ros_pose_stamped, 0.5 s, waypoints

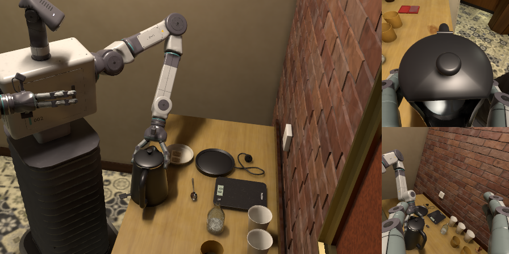R 391 -58 603, 15 99 -7, 90 -11 43, 126, tips 0 -75 146, 12 74 147, -12 74 147. L 359 251 165, 48 -56 -67, -76 -65 0, 115, tips 0 67 147, 12 -65 147, -12 -66 147. Camera 1429 -423 1286, -62 51 -60, 60 80 5
right_pose: {position: {x: 0.3909, y: -0.0582, z: 0.6030}, orientation: {x: -0.437, y: -0.586, z: -0.604, w: 0.319}}
right_gripper: {position: 0.1261}
right_thumb: {thumb_x: 0.0000, thumb_y: -0.0749, thumb_z: 0.1456}
right_index: {index_x: 0.0115, index_y: 0.0736, index_z: 0.1467}
right_middle: {middle_x: -0.0115, middle_y: 0.0736, middle_z: 0.1467}
left_pose: {position: {x: 0.3589, y: 0.2510, z: 0.1647}, orientation: {x: 0.831, y: -0.381, z: 0.368, w: 0.170}}
left_gripper: {position: 0.1150}
left_thumb: {thumb_x: 0.0000, thumb_y: 0.0666, thumb_z: 0.1465}
left_index: {index_x: 0.0115, index_y: -0.0652, index_z: 0.1471}
left_middle: {middle_x: -0.0115, middle_y: -0.0658, middle_z: 0.1469}

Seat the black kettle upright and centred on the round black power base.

right_pose: {position: {x: 0.3890, y: -0.0247, z: 0.5753}, orientation: {x: -0.453, y: -0.587, z: -0.588, w: 0.324}}
right_gripper: {position: 0.1107}
right_thumb: {thumb_x: 0.0000, thumb_y: -0.0624, thumb_z: 0.1456}
right_index: {index_x: 0.0115, index_y: 0.0613, index_z: 0.1468}
right_middle: {middle_x: -0.0115, middle_y: 0.0613, middle_z: 0.1468}
left_pose: {position: {x: 0.3603, y: 0.2737, z: 0.1975}, orientation: {x: 0.819, y: -0.405, z: 0.365, w: 0.181}}
left_gripper: {position: 0.0996}
left_thumb: {thumb_x: 0.0000, thumb_y: 0.0131, thumb_z: 0.1434}
left_index: {index_x: 0.0115, index_y: -0.0217, index_z: 0.1476}
left_middle: {middle_x: -0.0115, middle_y: -0.0207, middle_z: 0.1469}
